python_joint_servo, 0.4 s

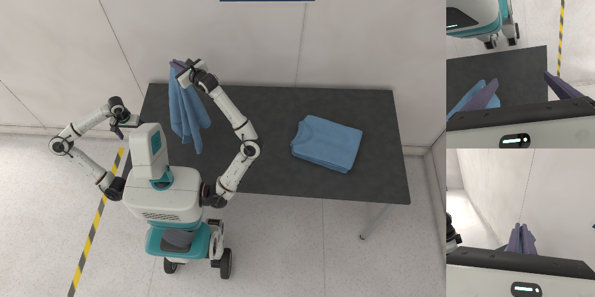R joints 154 32 -101 72 -46 54 1, 491 -38 1506, 65 71 -27, 74 -67 5, 7. L joints 154 44 -111 106 -40 104 -120, 314 202 1175, 0 0 -100, 0 100 0, 128. Torso joints 313. Base. Camera -527 -461 2553, 50 14 -86, 11 -99 -9
right.servo_j([2.695, 0.565, -1.760, 1.250, -0.797, 0.940, 0.018])
right.gripper.move(0.007)
left.servo_j([2.696, 0.773, -1.932, 1.854, -0.700, 1.812, -2.098])
left.gripper.move(0.128)
torso.move(0.313)
base.move(0.000, 0.000, 0.000)

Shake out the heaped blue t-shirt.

right.servo_j([2.769, 0.517, -1.753, 1.118, -0.792, 0.868, 0.068])
right.gripper.move(0.008)
